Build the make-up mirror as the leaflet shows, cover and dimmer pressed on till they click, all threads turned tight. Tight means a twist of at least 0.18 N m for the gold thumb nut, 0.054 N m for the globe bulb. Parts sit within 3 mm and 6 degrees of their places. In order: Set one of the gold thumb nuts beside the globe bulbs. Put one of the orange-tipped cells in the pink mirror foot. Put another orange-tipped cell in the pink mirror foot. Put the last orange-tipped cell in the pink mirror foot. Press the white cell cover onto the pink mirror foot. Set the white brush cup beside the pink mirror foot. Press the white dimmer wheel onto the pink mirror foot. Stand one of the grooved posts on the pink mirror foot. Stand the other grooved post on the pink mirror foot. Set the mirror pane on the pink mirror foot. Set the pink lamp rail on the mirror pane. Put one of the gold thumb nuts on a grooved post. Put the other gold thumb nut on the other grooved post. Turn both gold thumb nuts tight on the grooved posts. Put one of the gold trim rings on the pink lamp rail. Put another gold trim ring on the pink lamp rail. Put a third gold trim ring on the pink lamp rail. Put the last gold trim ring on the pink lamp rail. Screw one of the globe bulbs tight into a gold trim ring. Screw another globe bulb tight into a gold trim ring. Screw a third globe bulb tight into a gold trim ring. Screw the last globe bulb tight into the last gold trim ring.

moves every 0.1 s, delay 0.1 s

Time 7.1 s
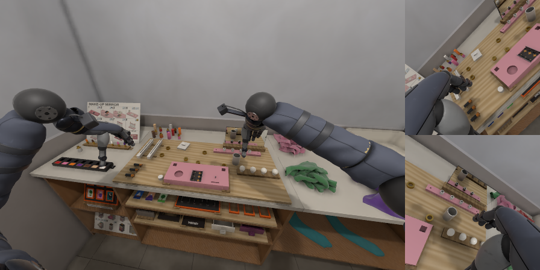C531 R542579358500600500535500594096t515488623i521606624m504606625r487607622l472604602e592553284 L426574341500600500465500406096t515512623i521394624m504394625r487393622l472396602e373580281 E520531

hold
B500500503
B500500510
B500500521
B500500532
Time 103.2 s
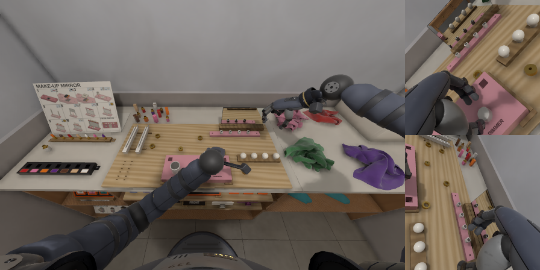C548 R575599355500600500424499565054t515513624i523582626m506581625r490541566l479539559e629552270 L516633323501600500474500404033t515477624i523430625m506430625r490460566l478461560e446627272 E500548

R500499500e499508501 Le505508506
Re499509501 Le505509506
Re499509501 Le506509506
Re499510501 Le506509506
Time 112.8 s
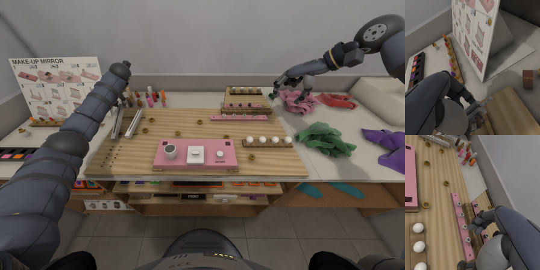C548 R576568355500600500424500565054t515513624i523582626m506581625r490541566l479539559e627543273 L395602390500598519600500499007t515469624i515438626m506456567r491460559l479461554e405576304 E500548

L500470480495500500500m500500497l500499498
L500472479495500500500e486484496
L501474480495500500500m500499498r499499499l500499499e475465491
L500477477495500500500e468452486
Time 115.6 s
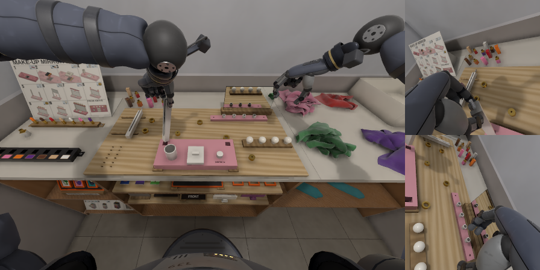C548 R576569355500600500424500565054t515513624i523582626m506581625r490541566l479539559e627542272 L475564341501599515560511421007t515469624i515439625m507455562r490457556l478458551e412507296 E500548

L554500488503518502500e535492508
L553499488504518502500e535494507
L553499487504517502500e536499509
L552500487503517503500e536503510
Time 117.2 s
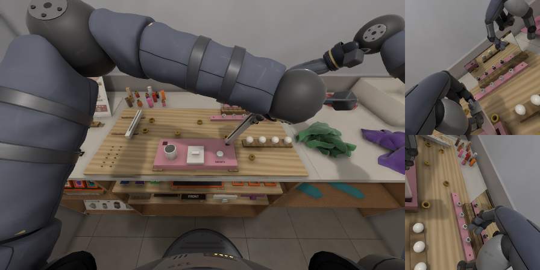C548 R576569355500600500424499565054t515513624i523582626m506581625r490541566l479539559e627542272 L536568327503597526496526404007t516469624i515439625m507455562r490457556l478458551e455514305 E500548

hold
L501502502500501500500
L501503503
L501504504500501501500e501507504
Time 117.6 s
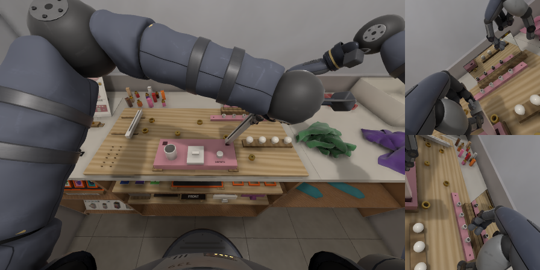C548 R575569355500600500424499565054t515513624i523582626m506581625r490541566l479539559e627542272 L537568328504597526495526404007t516469624i515439625m507455562r490457556l478458551e455514306 E500548

L501504504e501510505
L501505502500501500500e500512506
L501505500e500511505
L501504498e502507503
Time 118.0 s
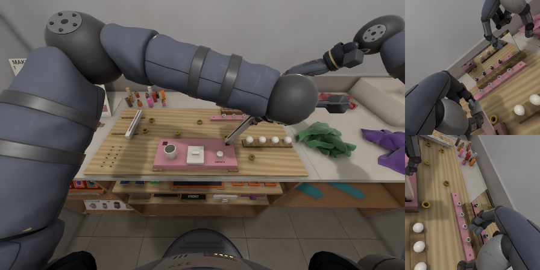C548 R576569355500600500424500565054t515513624i523582626m506581625r490541566l479539559e627542272 L537570329503597526494526404007t516469624i515439625m507455562r490457556l478458551e455518307 E500548

L503502496
L504501496
L502501498500500499500
L493498505496500495500
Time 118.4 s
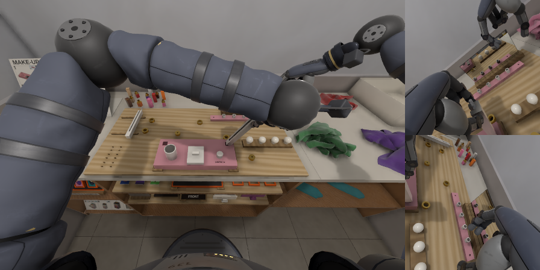C548 R575569355500600500424499565054t515513624i523582626m506581625r490541566l479539559e626542272 L539572328504597526494526404007t516469624i515439625m507455562r490457556l478458551e456520308 E500548

L484496512492500490500
L478496516490500487500
L478497517490500487500
L481500516490500488500
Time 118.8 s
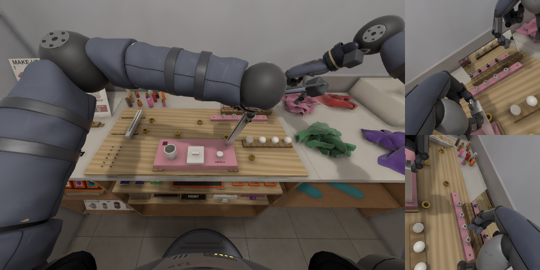C548 R576569355500600500424500565054t515513624i523582626m506581625r490541566l479539559e627542272 L533571332518597515497516401007t516469624i515439625m507455562r490457556l478458551e445524311 E500548

L485502514492500490500
L489502510494500493500
L492502506497500496500
L496501503499500498500
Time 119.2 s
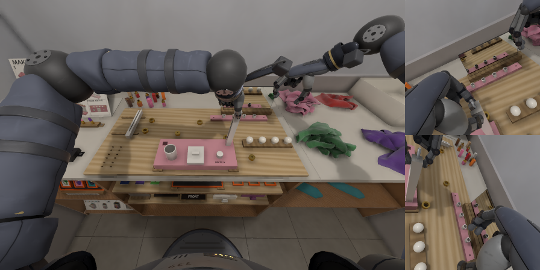C548 R576569355500600500424500565054t515513624i523582626m506581625r490541566l479539559e627542272 L527571337530595504498505400007t516469624i515439625m507455562r490457556l478458551e432531313 E500548

hold
hold
L497502501499499498500
L493505502498499497500
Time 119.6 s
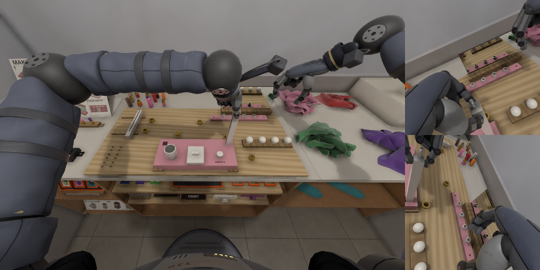C548 R576569355500600500424499565054t515513624i523582626m506581625r490541566l479539559e627542272 L527571338532595504498504400007t516469624i515439625m507455562r490457556l478458551e430532313 E500548

L494507502499500497500
L498507501e496503500
L500507499t499491498e499501500
L501506499e500501500
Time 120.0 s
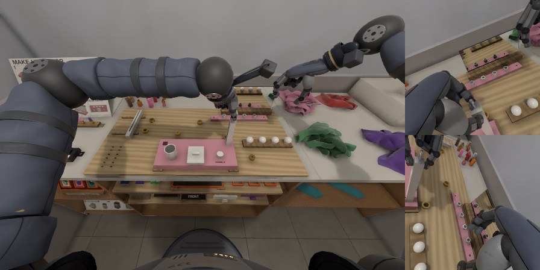C548 R576569355500600500424500565054t515513624i523582626m506581625r490541566l479539559e627542272 L525575338535594503499503400007t515469624i515439625m507455562r490457556l478458551e427535313 E500548

L500506500
L499505500
L499503500
hold
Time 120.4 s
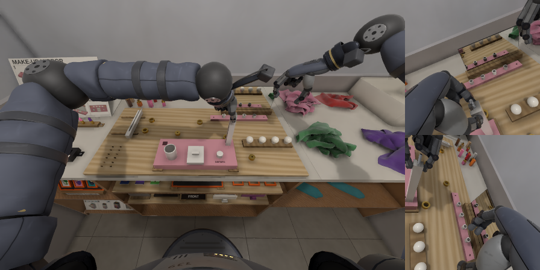C548 R576569355500600500424500565054t515513624i523582626m506581625r490541566l479539559e627542272 L525576338535594503499503400007t514469624i515439625m507455562r490457556l478458551e427535313 E500548

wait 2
L500501500t501496499i501504499
Lt499500500i500500501
L500500500t500502500i500499500
L500498500t500503500i500498500
L500491500t500504500i500497499
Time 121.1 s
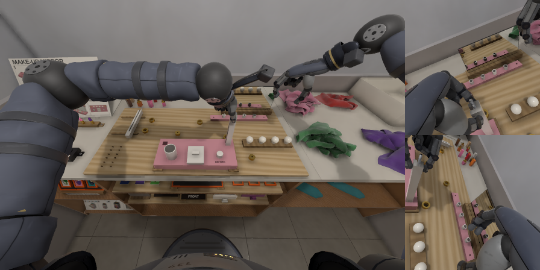C548 R576569355500600500424500565054t515513624i523582626m506581625r490541566l479539559e627542272 L525576339535594502499503400010t514471624i515437626m507455562r490457556l478458551e427535313 E500548

L500482500t500507500i500492500m500500502r500501502l500501501
L500473499t500507500i499491500m500501507r500503503l501502505
L496469501501501501500m500501508r500502506l500501503
L481479509505507502500i500497500m500501507r500501504l501502503
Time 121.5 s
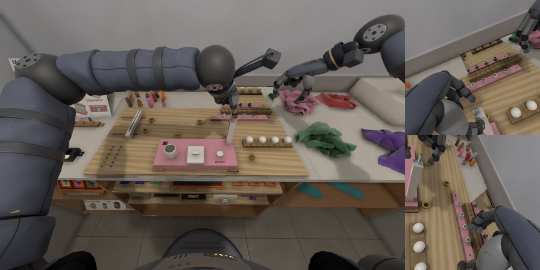C548 R576569355500600500424499565054t515513624i523582626m506581625r490541566l479539559e627542272 L524566339534594503498504400022t514478624i515428626m507456569r490460559l478460555e426531312 E500548

L464494518509513504500m500500505l501502503e459504490
L451508524511516505500m500500502r500500502e447511485
L447515526512518506500m500500502r500500502
L447519525513519507500r500500502l500500502
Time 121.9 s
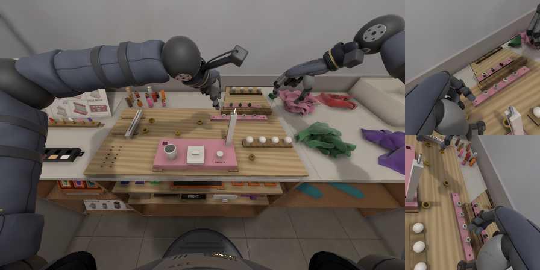C548 R576569355500600500424500565054t515513624i523582626m506581625r490541566l479539559e627542272 L506568348529595510476518405023t514479624i515427626m507457573r490460563l479462557e407535306 E500548

L448519526513519508500r500500502
L448520526512519508500r500500502
L447520526512519509500r500500502l500499501e462514472
L447520525511519509500
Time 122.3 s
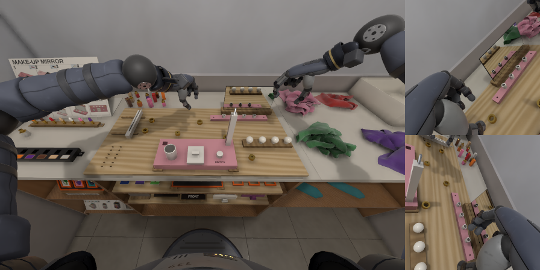C548 R576569355500600500424499565054t515513624i523582626m506581625r490541566l479539559e627542272 L484576360522595520448529420023t514479624i515427626m507457574r490460565l479462559e388544295 E500548

L448518526511519510500
L449518526511519510500
L450519525510519511500
L449519525510519511500
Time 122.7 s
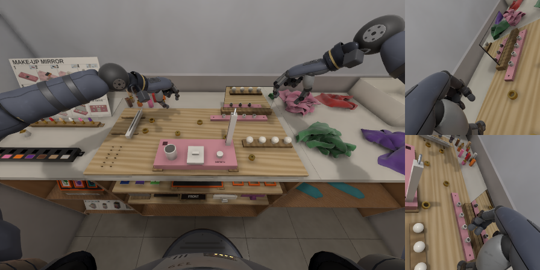C548 R576569355500600500424499565054t515513624i523582626m506581625r490541566l479539559e627542272 L464583370516594529427531439023t514479624i515427626m507457574r490460566l478461560e381548288 E500548

L448519526510519512500
L448519526510519513500
L448519526509519513500
L448519526509519514500e510512511
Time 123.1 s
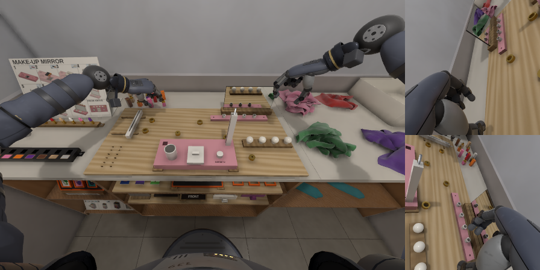C548 R576569355500600500424499565054t515513624i523582626m506581625r490541566l479539559e627542272 L442591381509592538409523466023t514479624i515427626m507457574r490460566l478461560e379556286 E500548

L449520526509518514500e514507516
L451520525508517514500e518504518
L453520523507516514500
L467519516505511510500
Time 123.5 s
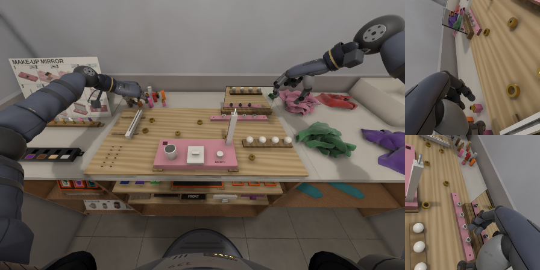C548 R576569355500600500424500565054t515513624i523582626m506581625r490541566l479539559e627542272 L420599392503588547401507493023t514479624i515427626m507457574r490460566l478461560e384559292 E500548

L482518509503506506500
L492511503
hold
L499500500
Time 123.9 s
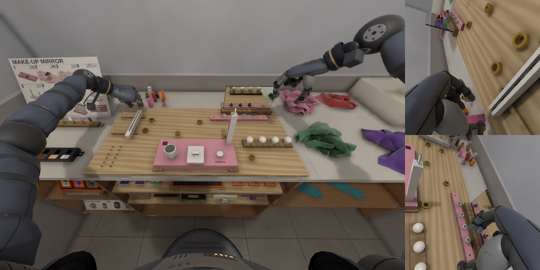C548 R576569355500600500424500565054t515513624i523582626m506581625r490541566l479539559e627542272 L413605396501586550400500501023t514479624i515427626m507457574r490460566l478461560e391562298 E500548

hold
hold
L501507498
L501515496
L501522496
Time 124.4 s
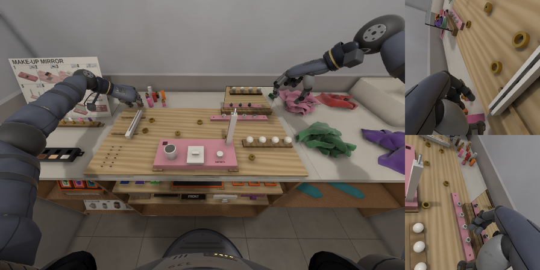C548 R576569355500600500424500565054t515513624i523582626m506581625r490541566l479539559e627542272 L413606396500586550400500501023t514479624i515427626m507457574r490460566l478461560e390562297 E500548

L500523498
L501520499
L501514500
L500506500
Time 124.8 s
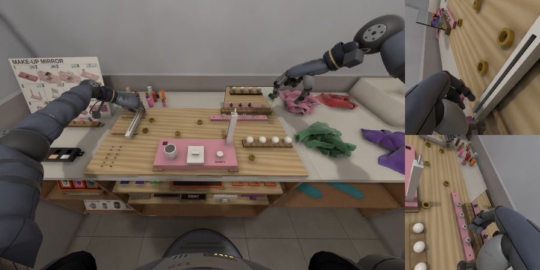C548 R576569355500600500424500565054t515513624i523582626m506581625r490541566l479539559e627542272 L413616395500587550400500501023t514479624i515427626m507457574r490460566l478461560e390567296 E500548

hold
hold
hold
Rt500504500i500496500m500496500 L500500500t501496500i500505500
Rt500512500i500488500m500488500 Lt501495500i500506500
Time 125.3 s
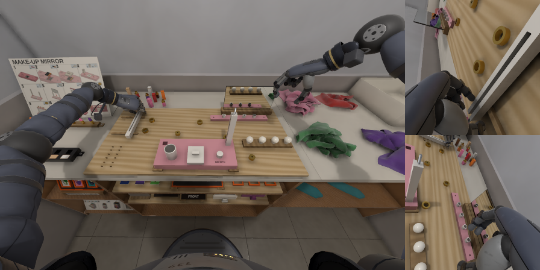C548 R576569355500600500424500565054t515513624i523581626m506581625r490541566l479539559e627542272 L413617395500586550400500501023t514479624i515427626m507457574r490460566l478461560e390568296 E500548

Rt500512500i500488500m500488500 Li500506500
Rt500510500m500493500 Lt500496500i500506500
Rt500503499m500498499r500500499 Lt500496500i500506500
Rt500500501i500497500m500497500r499500500 Lt500496500i500506500
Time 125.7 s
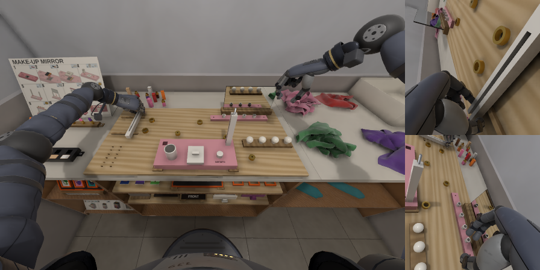C548 R576569355500600500424500565029t515525624i523569626m506569625r490541566l479539559e627542272 L413617395500586550400500501013t515474624i515435626m507457574r490460566l478461560e390568296 E500548

Rt500499500m500499500 Lt500496500i501506500
Rt500505499i500496499m500497499r500500499l500501499 Lt500496500i501507500
Rt500503500i500498500m500499500r500500501l500501500 Lt500498499i501504498
Rt500505499i500497499m500498499r500500499l500500499 Lt500493498i501508497m500500498r500500498l501500498
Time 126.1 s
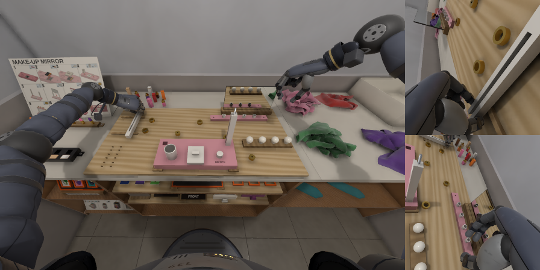C548 R576569355500600500424499565024t515527624i523565625m506567624r490541565l479539559e627542272 L413617395500586550400500501008t515471625i516440627m507457574r490460566l478461560e390568297 E500548

R499500501500501500500t500499500i501500500m500500501r500500501l500500501 L499499499t501490497i501508496m500500497r500500497
R497501509500505500500t500499500i500502500 L500492498498500500500i501509498m500500497r500500497l501500497
R493502521501511500500 L500483496495500500500m500500497r500500497
R488503538502520500500 L500474494493500500500m500500497r500500497l501500497e500481503
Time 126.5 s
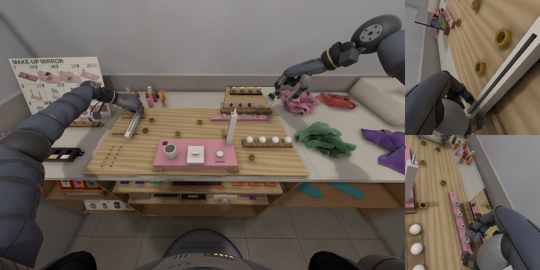C548 R575569358500600500427499569023t515528624i524566625m506566625r490540566l478539559e626542273 L413615394500587548400500501007t515471624i516440626m507456571r490460563l479461557e390567297 E500548

R483505552503528500500 L500468492491500500500i501509497m500500497r500500497
R480505560504533501500 L500466489490500500500
R479505562504534502500 L500467486490500500500m500500497r500500497l500500498
R480506562504534502500 L500468483490500500500
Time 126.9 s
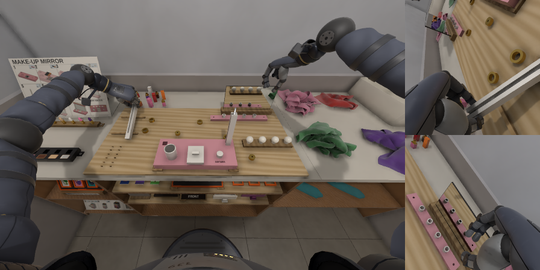C548 R568571380499600504461496592024t515528624i523567625m506567625r490541566l478539560e617539285 L413602390500593537400500501007t515471624i516440626m507456568r491460560l480461554e390559298 E500548

R481507557504531502500 L500469481490500500500m500500497l500499498
R486511541504522501500e465498526 L499472479490500501500m500500497r499499498
R492514523503513501500e480500514 L500474476490500500500
R499509509 L501475473490500500500m500499498r500499499l500499499
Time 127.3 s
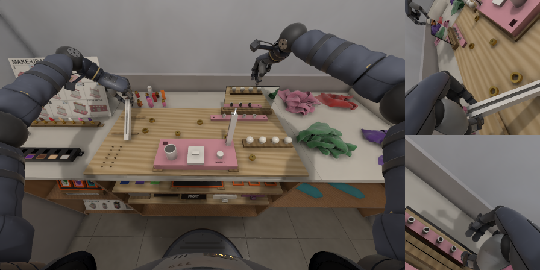C548 R561575401499600508498492600024t515528624i523567625m506567625r490541566l478539560e600537300 L413590381499597523400499501007t516471624i516440626m507456564r490460557l479460552e389552296 E500548

R501503502501502500500 L501477472490500500500
L500480471490500500500
L499482470490501500500t500492498r499498499l500499499e489490487
L499480473491500500500
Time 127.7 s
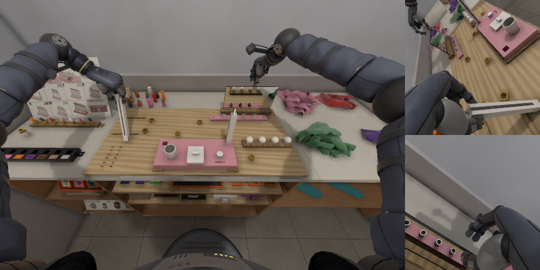C548 R561577403499600509501491600024t515528624i523567625m506567625r490541566l478539560e598538302 L413581368499600509400499501008t516471624i516440626m507455563r490459557l479459551e384549292 E500548

L500476477493500500500
L501476485496500500500
L502480493498499500500
L504489495500495500500
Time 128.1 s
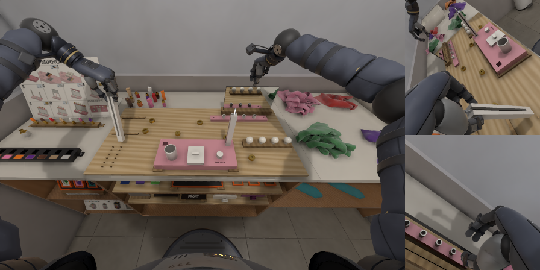C548 R561577403499600510501490600024t515528624i523567625m506567625r490541566l478539560e598538302 L413572360499600501400499501008t515471624i516440626m507455562r490457556l478458551e381545289 E500548

L509495493501489500500
L515497486503480500500
L521495480505473499500
L524495477506469498500
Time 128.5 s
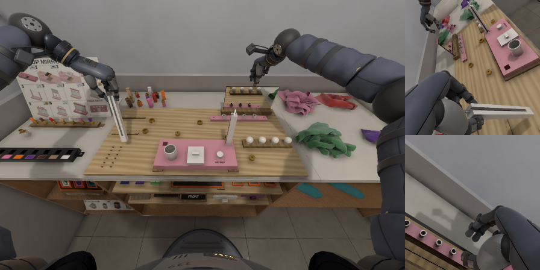C548 R561577403499600509501491600024t515528624i523567625m506567625r490541566l478539560e598538302 L417570355498600503402499479008t515471624i516440626m507455562r490457556l478458551e376545282 E500548

L526495476506468497500e479500461
L527496477506467497500e484498466
R500500500 L527496477506467497500e488498472
L526496476505467496500
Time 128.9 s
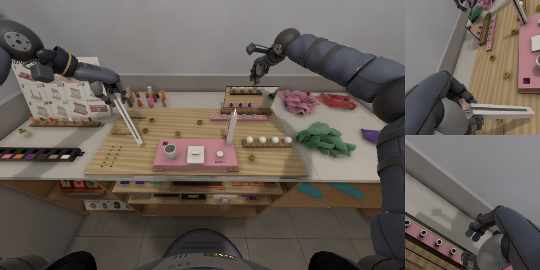C548 R561577403499600509501491600024t515528624i523567625m506567625r490541566l478539560e598538302 L428567346498599512423506437008t515471624i516440626m507455562r490457556l478458551e367545266 E500548

L526495476505468494500
L527496476506468494500
L527496477506467494500
L526497478506468493500
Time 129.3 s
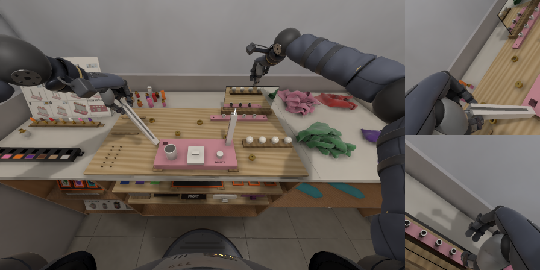C548 R561577403499600510501491600024t515528624i523567625m506567625r490541566l478539560e598538302 L439566336497598520461517410008t515471624i516440626m507455562r490457556l478458551e365543261 E500548

L524499480506470493500
L518505485504478494500t502491498
L511509491503486496500
L504507496
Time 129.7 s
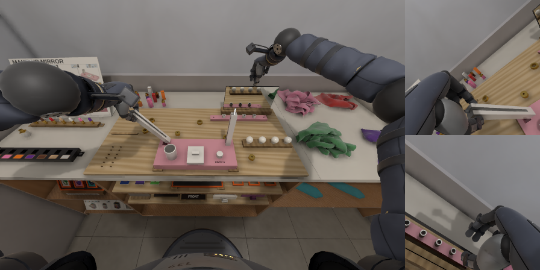C548 R561577403499600510501490600024t515528624i523567625m506567625r490541566l478539560e598537302 L448567328497596527500527404008t516471624i516440626m507455562r490457556l478458551e371538273 E500548

hold
hold
hold
L500500500499499501500
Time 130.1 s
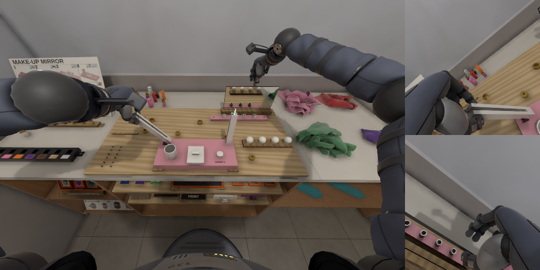C548 R561577403499600510501490600024t515528624i523567625m506567625r490541566l478539560e598537302 L449568328497596527501527404008t516471624i516440626m507455562r490457556l478458551e371538274 E500548

L499501501499498502500
L498502503500498504500
L498502504500498505500e504494506
L498501503500498504500
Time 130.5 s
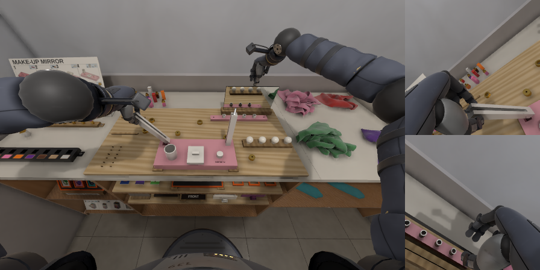C548 R561577403499600510501490600024t515528624i523567625m506567625r490541566l478539560e598537302 L448568329493596526503526404008t516471624i516440626m507455562r490457556l478458551e373538275 E500548

L499500502500499503500
hold
L499500500
hold
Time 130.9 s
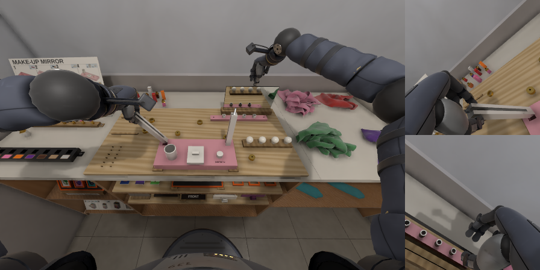C548 R561577403499600510501490600024t515528624i523567625m506567625r490541566l478539560e598537302 L447569330489596526503526404008t516471624i516440626m507455562r490457556l478458551e374536277 E500548

hold
L501501500
L501502500500500501500
L500503501
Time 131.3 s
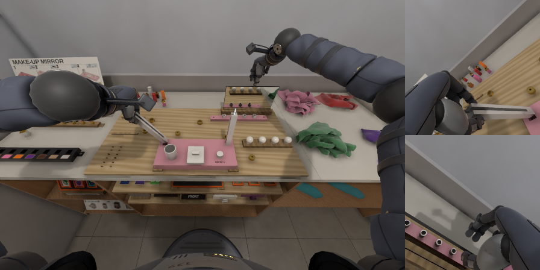C548 R561577403499600510501490600024t515528624i523567625m506567625r490541566l478539560e598537302 L447569330489596526503526404008t516471624i516440626m507455562r490457556l478458551e374536277 E500548

L500503501
L500504500
L500505499
L498504498
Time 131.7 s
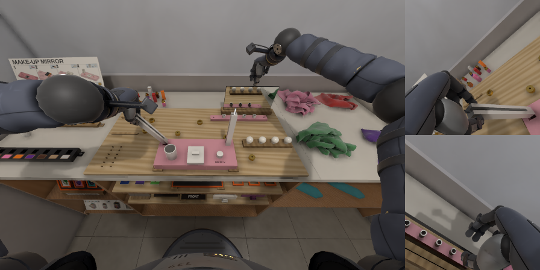C548 R561577403499600510501490600024t515528624i523567625m506567625r490541566l478539560e598537302 L447571330488596526503526404008t516471624i516440626m507455562r490457556l478458551e374537277 E500548

L497502497
L496501496
L498501498500500501500
L506498505496500506500
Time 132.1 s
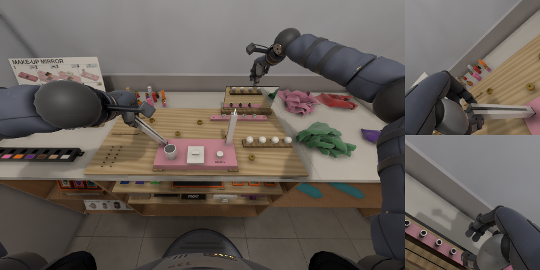C548 R561577403499600510501490600024t515528624i523567625m506567625r490541566l478539560e598537302 L446572329488596526503526404008t516471624i516440626m507455562r490457556l478458551e373538276 E500548

L516496512492500511500
L522496516490500513500
L522497516490500513500
L519500515491500512500
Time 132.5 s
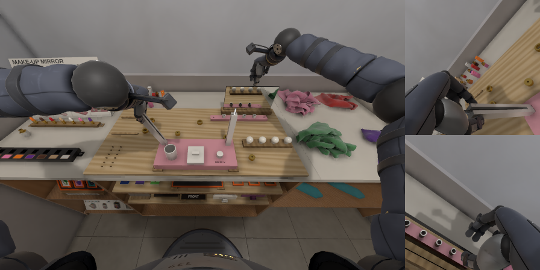C548 R561577402499600509501491600024t515528624i523567625m506567625r490541566l478539560e598537302 L452571333473595515499515401008t516471624i516440626m507455562r490457556l478458551e382532287 E500548

L517502513493500511500e532486523
L512503510495500507500e524488514
L508502506497500504500e514489506
L503501503t500491498
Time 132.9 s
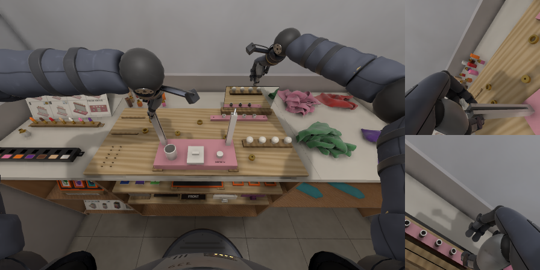C548 R561577403499600510501490600024t515528624i523567625m506567625r490541566l478539560e598537302 L457572338460592505498505400008t516471624i516440626m507455562r490457556l478458551e396527297 E500548

hold
hold
hold
R499507500 L505502500499500502500
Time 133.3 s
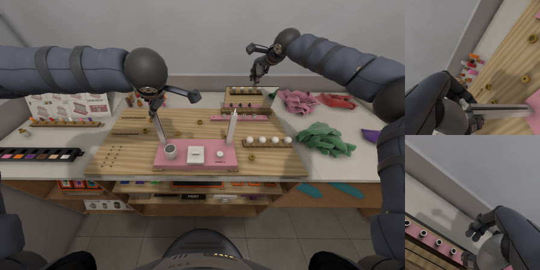C548 R561577403499600510501490600024t515528624i523567625m506567625r490541566l478539560e598537302 L458572339460591505498504400008t516471624i516440626m507455562r490457556l478458551e397525297 E500548

R498514500 L508505501499500504500e513493506
R498521501 L506507502e511491503
R499523500500500501500 L502507501500500501500e505493500
R499518499 L499507500e501497499
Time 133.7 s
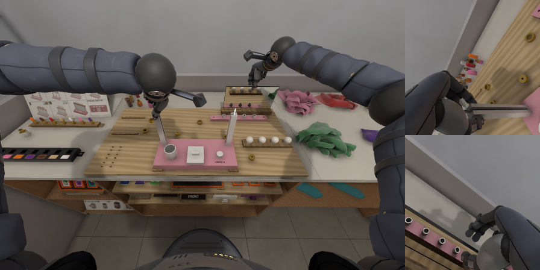C548 R560583403499600509501491600024t515528624i523567625m506567625r490541566l478539560e598540302 L460574339456590504498503400008t516471624i516440626m507455562r490457556l478458551e401523299 E500548

R499512499 L499506499e500501500
R500505500 L500505499
L500505500
hold
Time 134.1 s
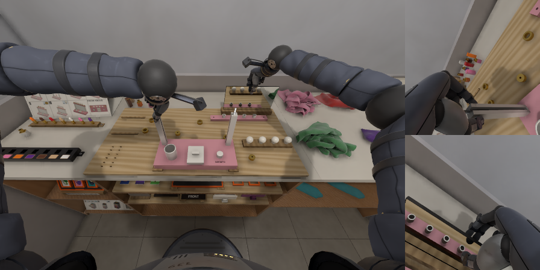C548 R560588403498600510501490600024t515528624i523567625m506567625r490541566l478539560e598542302 L460577339456590504498504400008t515471624i516440626m507455562r490457556l478458551e401523299 E500548

R500500500
hold
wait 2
Rt500503500i500496500m500495500 Lt501494498i501506498
Rt500504500 Lt500498499i500502499
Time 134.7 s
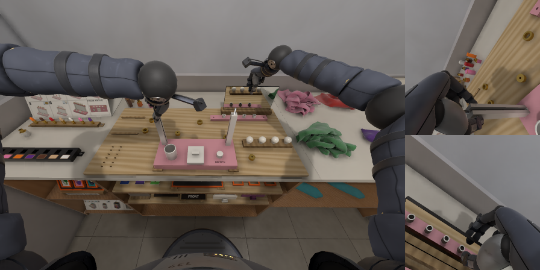C548 R560588403498600510501490600024t515528624i523567625m506567625r490541566l478539560e598542303 L460577339456590504498504400008t515471624i516440626m507455562r490457556l478458551e401523299 E500548

Ri500496500m500494499 Lt500501500i500499500
Rt500503500i500495500m500494499 Lt500502500i500498500
Rt500503500m500495500 Lt500503500i500497500
Rt500503500i500495500m500496500 Lt500504500i499496500
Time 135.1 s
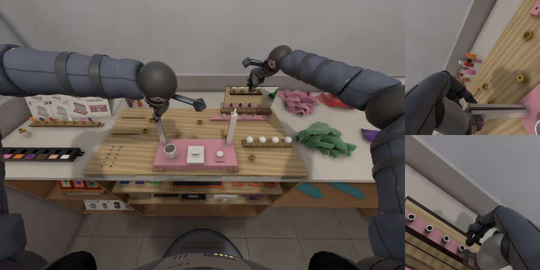C548 R560588403498600510501490600012t515532624i524560625m506558625r490541566l478539560e598542302 L460577339456590504498503400011t515472624i515438626m507455562r490457556l478458551e401523299 E500548

Rt500503500i500495500m500496500 Lt500506500i499491500m500501505r500501504l500502504
Rt500503500i500495500m500495500 Lt501503501m500501504l500501503
Rt500503500i500495500m500496500 Li500495500m499501508r500502507l501502505
Rt500502500i500495500m500500501 Lm499500506r500500504l501501503
